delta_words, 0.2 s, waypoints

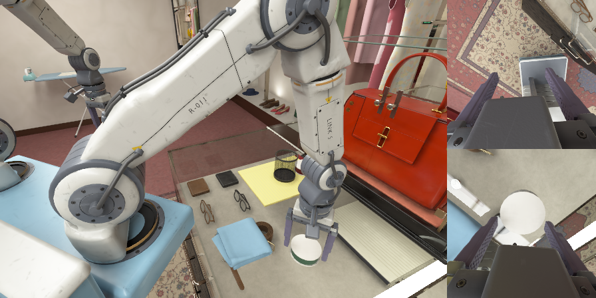R 184 510 357, 0 100 0, 88 0 -47, 80. L -421 336 714, 0 100 0, 92 0 -39, 80. Camera 1469, -2 51 86, 100 4 0

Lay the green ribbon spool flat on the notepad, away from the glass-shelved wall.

R right 6 down 17 away 11 tipaway 0
